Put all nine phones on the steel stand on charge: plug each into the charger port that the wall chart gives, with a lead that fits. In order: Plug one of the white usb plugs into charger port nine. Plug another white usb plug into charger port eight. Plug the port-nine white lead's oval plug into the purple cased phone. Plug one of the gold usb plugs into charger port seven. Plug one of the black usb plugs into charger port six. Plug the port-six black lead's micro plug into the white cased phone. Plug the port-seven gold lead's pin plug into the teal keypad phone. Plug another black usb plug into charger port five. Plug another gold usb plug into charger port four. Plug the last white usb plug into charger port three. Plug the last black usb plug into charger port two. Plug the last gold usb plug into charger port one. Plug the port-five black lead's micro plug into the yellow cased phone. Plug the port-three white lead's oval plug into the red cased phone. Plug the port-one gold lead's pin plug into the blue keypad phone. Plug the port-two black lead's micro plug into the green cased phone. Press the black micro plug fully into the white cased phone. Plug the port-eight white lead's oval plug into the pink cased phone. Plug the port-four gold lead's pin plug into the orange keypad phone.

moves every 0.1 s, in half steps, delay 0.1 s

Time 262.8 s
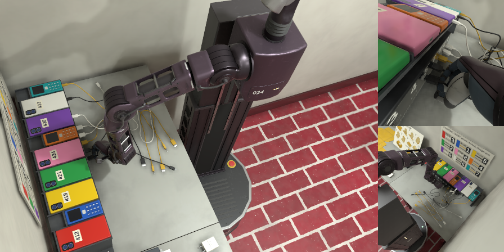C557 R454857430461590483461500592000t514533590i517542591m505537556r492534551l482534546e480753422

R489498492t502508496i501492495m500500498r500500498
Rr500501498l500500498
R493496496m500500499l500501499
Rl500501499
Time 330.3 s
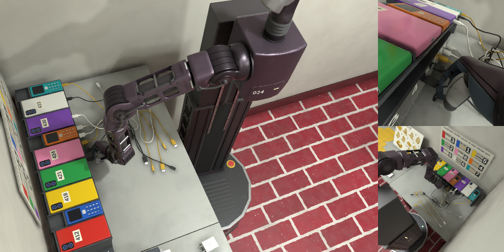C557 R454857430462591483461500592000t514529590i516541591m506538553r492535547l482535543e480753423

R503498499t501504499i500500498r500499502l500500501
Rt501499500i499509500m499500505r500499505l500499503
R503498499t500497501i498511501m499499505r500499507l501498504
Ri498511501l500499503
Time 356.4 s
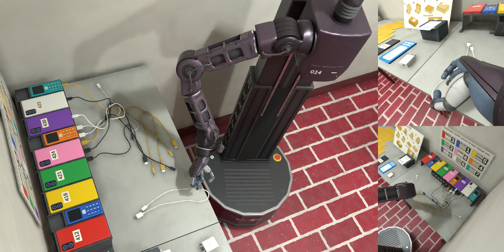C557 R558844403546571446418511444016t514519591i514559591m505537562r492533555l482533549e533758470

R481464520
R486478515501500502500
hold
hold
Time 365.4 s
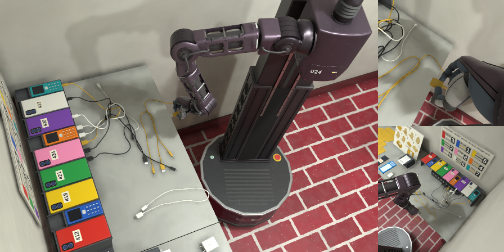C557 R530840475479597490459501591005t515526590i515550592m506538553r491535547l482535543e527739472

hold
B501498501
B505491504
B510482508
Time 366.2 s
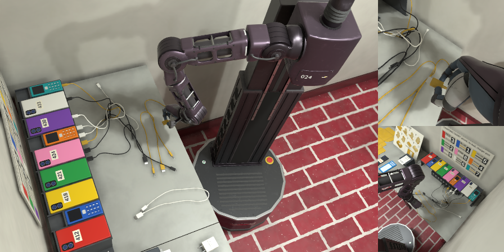C557 R518840463479597489456501590005t515526590i515550592m506538553r491535547l482535543e516739461

B527449523
B528448523
B528449523
B527450523
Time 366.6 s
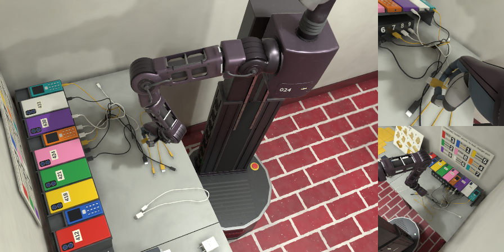C557 R499840440480597487449501586005t515526590i515550592m506538553r491535547l482535543e498739440

B524455521
B521461518
B517467515
B513476511
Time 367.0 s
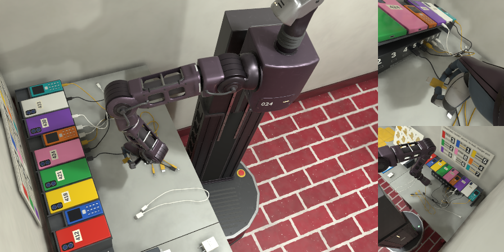C557 R484840420481597486444501583005t515526590i515550592m506538553r491535547l482535543e483739418

B508485507
hold
hold
B500500500
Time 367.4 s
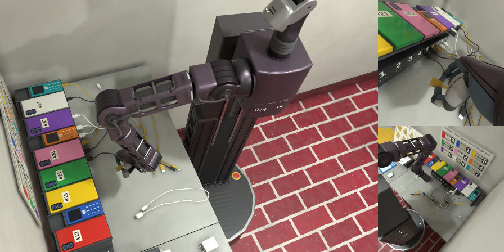C557 R481840414481597486443501582005t515526590i515550592m506538553r491535547l482535543e478739410

hold
hold
hold
hold
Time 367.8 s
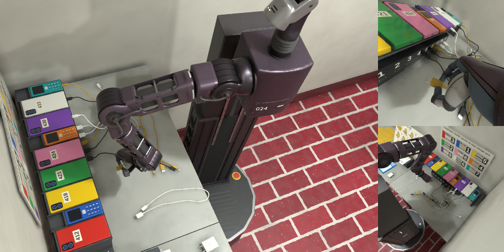C557 R481840414481597486443501582005t515526590i515550592m506538553r491535547l482535543e478739410

R494508508499502502500
R484520517498506505500
R472532523499510508500
R464538526498512510500
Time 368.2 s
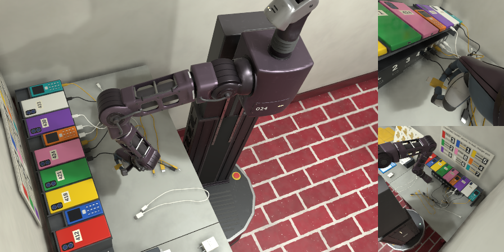C557 R478843417478597485445500584005t515526590i515550592m506538553r491535547l482535543e478740411

R460540526497512512500t500505498
R458540525497514512500t501506497i501494497r500501500
R455536522496516514500t501507497
R453532516496516514500t501508496i501492496
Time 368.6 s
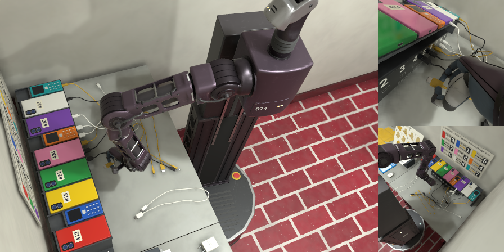C557 R469851422470594486453498588005t516526590i515550592m506538553r491536547l482535543e479747413

R455524506495514511500t500509496
R463514499497510507500t501510495i502491495
R474506495
R485502495t500507497i501493497m500500499
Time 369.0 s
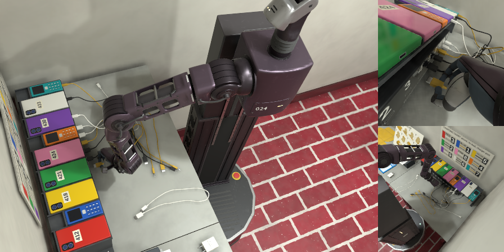C557 R460856423462592487461498592005t516526590i515550592m506538553r491536547l482535543e481752414

R493498497t500504498i500496498
hold
R501498498m500500501
hold
R503500499499500502500
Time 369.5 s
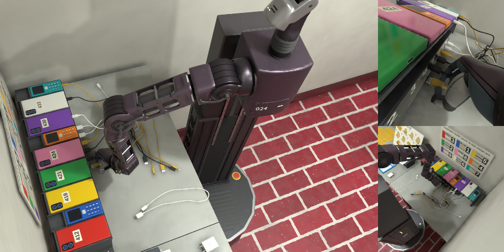C557 R458856422462592487461498592005t515526590i515550592m506538553r491536547l482535543e481752414

hold
R503498499
hold
R501498498501498503500
R499500497
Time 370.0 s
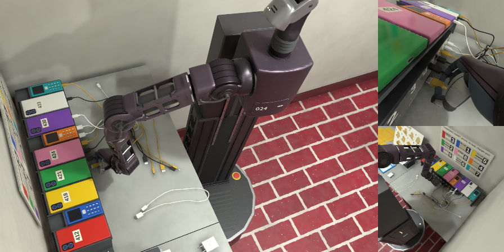C557 R458856422462591486461498592005t515526590i515550592m506538553r491536547l482535543e481752414

R496500498500496504500
R495500498
R493498497
R494498495500502500500
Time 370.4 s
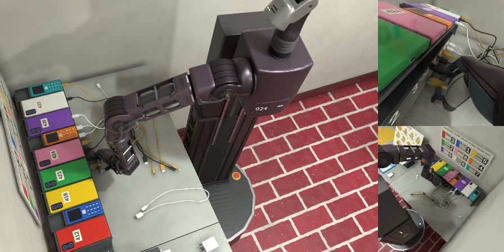C557 R457856422460590486460496591005t515526590i515550592m506538553r491536547l482535543e481753414

R494498495
R492500494500504500500t501505499i501495498
R492500494t501506498i501494497
Rt501507498i501493497m500500499
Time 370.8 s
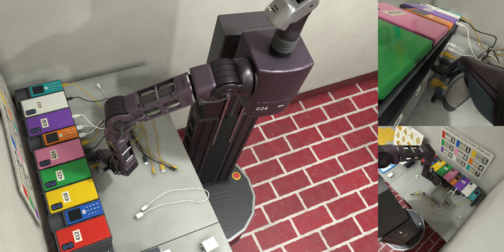C557 R456856421460591487461496592005t515526590i515550592m506538553r491536547l482535543e481753414

Rt501509497i501492496
Rt502510496i502491495
hold
Rt502512495i502488494
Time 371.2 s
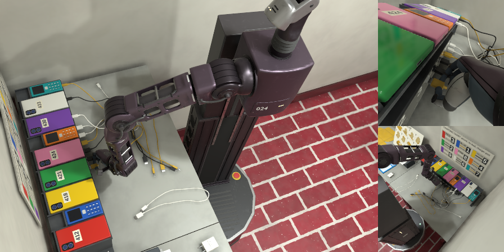C557 R456856421460591487462496592005t515526590i515550591m506538553r491536547l482535543e481753414

R494500495t502518491i503484490
R492500494500502500500t503519490i504483489
R490500493i504482489
R488500492499502502500
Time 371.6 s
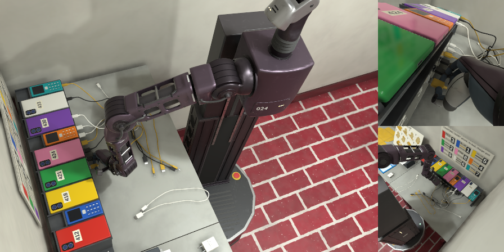C557 R456856421460591487462496593005t514526590i515550592m506538553r491536547l482535543e481753414

R488500492499502502500
hold
R489500491
hold
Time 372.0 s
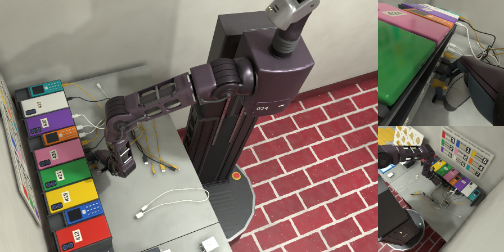C557 R455856421459590488464496593005t513526590i515550592m506538553r491536547l482535543e482754414

hold
hold
hold
R499498497500500500500t503510496i502490495
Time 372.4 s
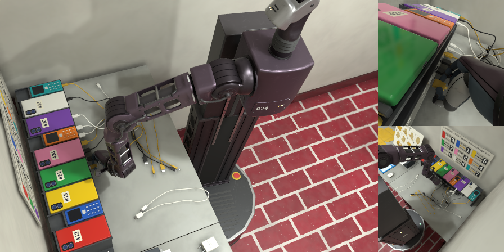C557 R455856421459590488464496593005t513526590i515551592m506538553r491536547l482535543e482754414

R503498499t500499500i500499500
R503498497t500498500i500502500
Rt499495501i499505500
hold
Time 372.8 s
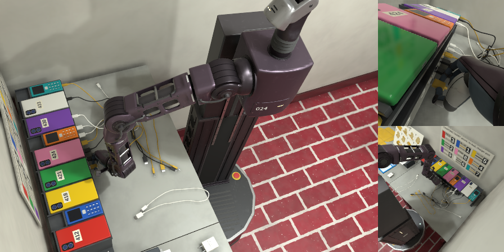C557 R455856421459591488464496593006t513525590i515551592m506538553r491536547l482535543e481753414

R505498498t500499500
R512500503498500499500
R517504510496498498500
R518506515496494498500
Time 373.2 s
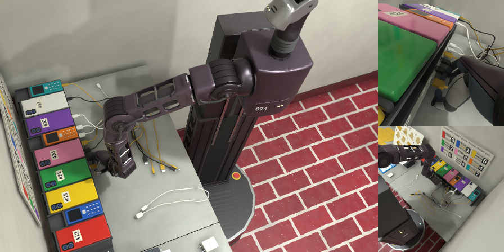C557 R456856420459590487464497593011t513523591i514555592m506538553r491536547l482535543e481753414

R516504514496494498500i500501500m500500501r500500501l500500501
R509502509496496498500m500499505r500498503l500498502
Rt501500500r500499503l500499502
Rm500500505r500499505l501498504
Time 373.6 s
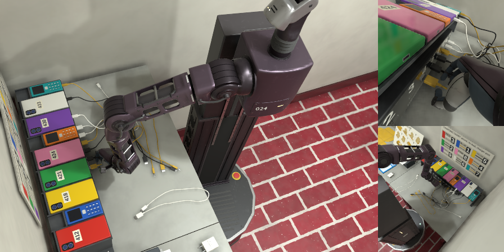C557 R458857423461591484461500592010t513523590i514556592m506537554r491536548l482535544e481753415

R503498499i500500499m500500505
Rm500500505l500500502
Rt501505500i501495500r500499503l500500503
hold
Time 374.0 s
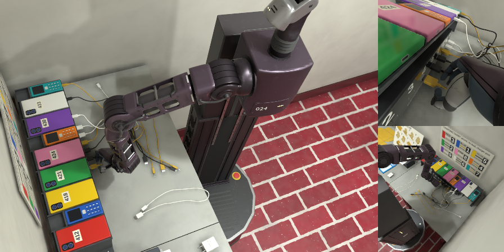C557 R458857423461591483461500592010t514523590i515555591m506537561r491535553l482533548e481753415

hold
Rt500502500i500495500
Ri500495500
Rt499496500i500495500
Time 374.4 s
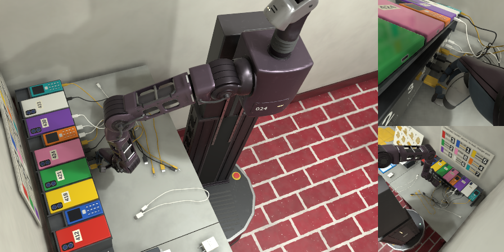C557 R458857423461591483461500592003t515528590i515550592m506537562r491534555l482533550e481753415

Ri501495500
Rt500499500i500499500
Rt501505499i501498498m499500499r500500499l500500499
Rt500504500i500497499m499500500r500500501l501500500
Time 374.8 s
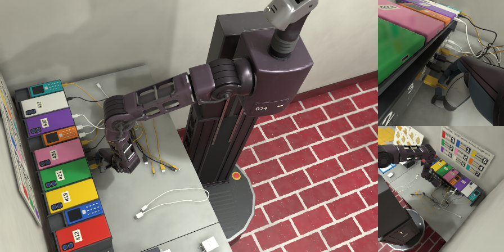C557 R458857423461591483461500592003t514525590i516545592m506537562r491534555l482533550e481753415

Rt500505500r500500501
Rt500500501i500501501r500500501
Rt501504498i501497498r500500499
Rt501508496i501494496m500500497r500500497l500500498
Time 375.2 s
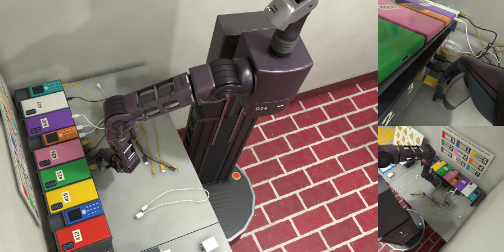C557 R458857423461591483461500592000t514529591i516544592m505536562r492534556l483533550e481753415

Rt501510495i501491495
hold
R499498497m500500497r500500498l501500498
R496498494500498500500i500492495r500500498
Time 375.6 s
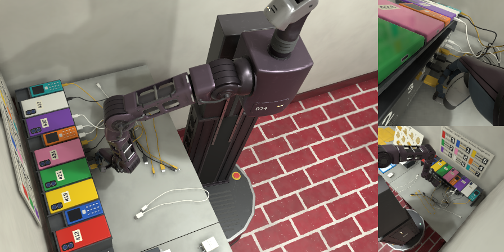C557 R458857423461591483461500592000t515531590i517543591m505537559r492533553l482533548e481753415

R491498491m500500497r500500498l501500498
R488498488m500500497r500500498l500500498
R486498487
R484498486m501500498r500500498l500500498
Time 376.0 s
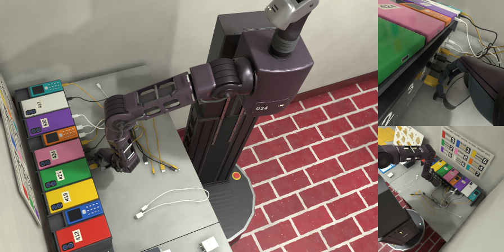C557 R458857423462591483460500592000t514531590i517543591m505537556r492533551l483533546e481753415

R482498486
R481498485m500501498r500501498l500501499
R485498489
hold
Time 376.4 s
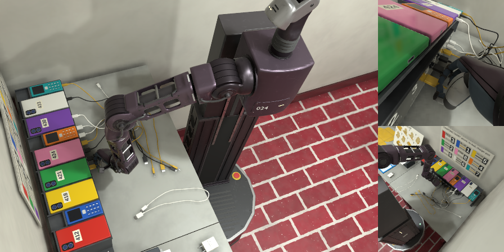C557 R457857422462591483460500592000t514531590i517543591m506537554r492533549l482533544e481753415

hold
Rr500501499l500501499
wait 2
R494498493t501507497i500493496m500500501
R503498499t501502498i500499498m500499504r500500502l501499502
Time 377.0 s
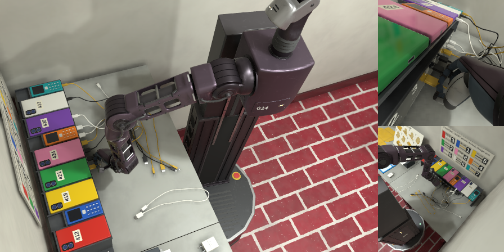C557 R457857422462591483460500592000t514531590i517543591m505538553r492535548l482535543e481753415

R503498499t500497500i498506500m500499507r500499505l501498505
Rt498495500i496509500m500501506l500499504
Rt499495501i498510501m500500505
Ri498508501m500500504r500500502l500500501
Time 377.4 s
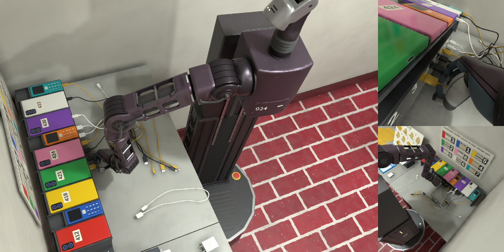C557 R457857422461591483460500592001t515529590i516548591m505537559r492534552l482533547e481753415

R507494503i499503500l500500501
R511490505i499499500r500500502
R519486506t500501500i500498500l500500501
R528480510r500500502l500500501
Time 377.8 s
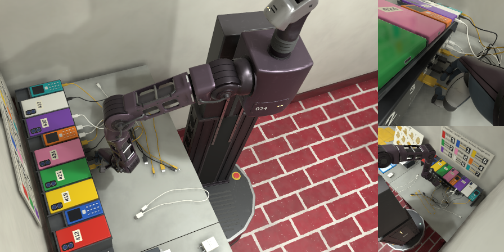C557 R458856423461591483460500592007t514525590i515554592m505537562r492534554l482533548e481752415

R539466515l500500501
R543456517l500500501
R536458516
R526468511
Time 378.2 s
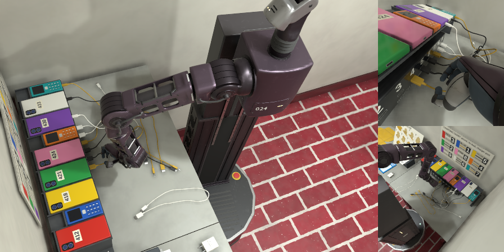C557 R465850425461591483460500592006t515526590i515553592m505537562r492534555l482533549e479747414

R514482504
hold
Rt500499500
hold
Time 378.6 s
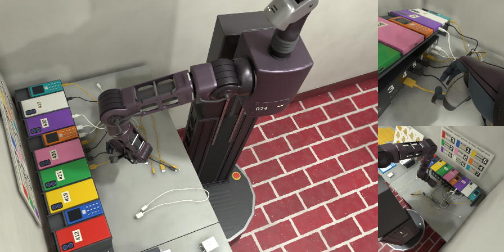C557 R468845427461591483460500592005t515527590i515553592m505537562r492534556l482533549e478744414

hold
B503502501
B512507506
B524515512
B536522517
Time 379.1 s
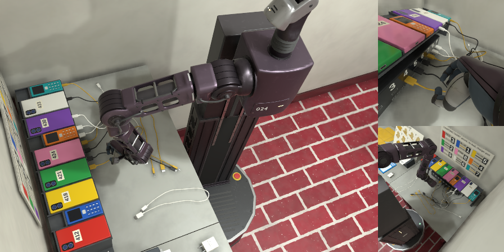C557 R470846425462591482459501591006t515526590i515553592m505537562r492534556l482533549e480744411

B544527521
B548531524
B549532524
R500498504 B546529522
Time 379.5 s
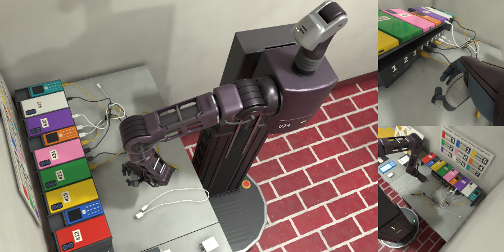C557 R488845402463591480454500589006t515526590i515553592m505537562r492534556l482533549e499744390

B539524519
B529518515
B517511509
hold
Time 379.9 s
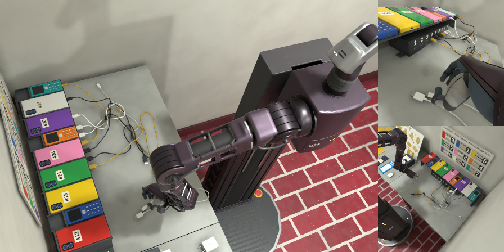C557 R507845383464591479449500586006t515526590i515553592m505537562r492534556l482533549e518744371

hold
hold
hold
hold
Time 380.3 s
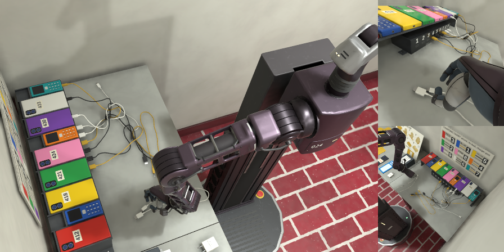C557 R507846382464591478448500585006t515526590i515553592m505537562r492534556l482533549e520744370

hold
hold
hold
R487508494502498501500t500496500i500504500
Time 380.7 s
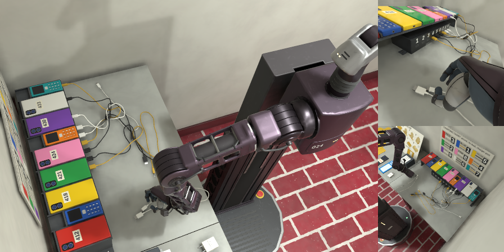C557 R508845382464591478448500585006t515526590i515553592m505537562r492534556l482533549e520744370

R475518487503496502500
R467532482503494502500
R467544482503492502500
R476548485503494502500
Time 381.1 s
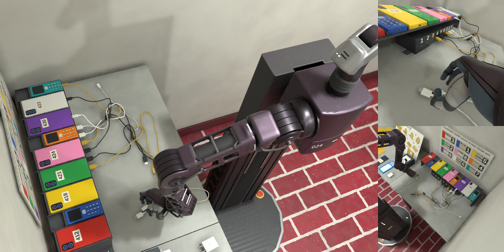C557 R503849380464591479446498584012t514522590i515557592m505537563r492534556l482533549e520747370

R488544493502496504500
R497536498
R501528498
R501518498
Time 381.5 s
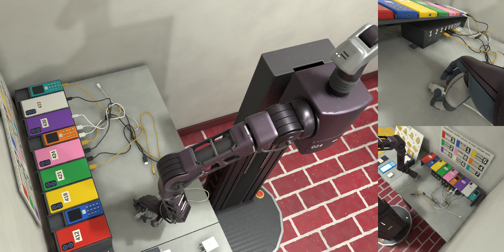C557 R499859378463591479443496582012t514522590i515557592m505537563r492534556l482533549e523756372

R503512499
R503506502
R505502503
R507500504
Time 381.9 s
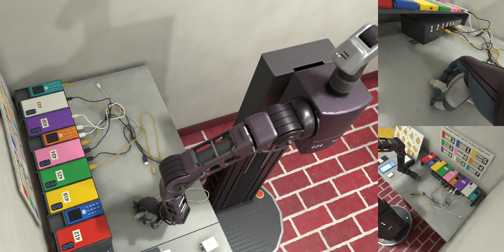C557 R499862378463590479443496582012t515522590i515557592m505537563r492534556l482533549e525759373

R507500504
R506502501
R506502501t499500501
Rt498500501
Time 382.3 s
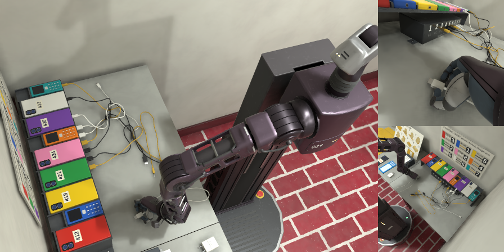C557 R500862378463590479443496582012t515522590i515557592m505537563r492534556l482533549e525759373

Rr499500500
hold
Rt497499501
hold
Rt496499501
Rt498504500i500495500r501500500
Rt499504500
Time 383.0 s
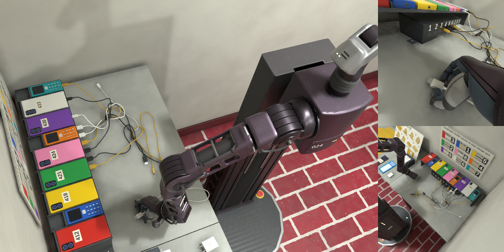C557 R500862378463590479443496582012t515522591i515557592m505537563r491534556l482533549e525759373

Rt499504500i500495500
Rt499503500i500495500
Ri501495500
Rt499499500i501498499
Rt499503498i501495497m500500498r500500498l501500499
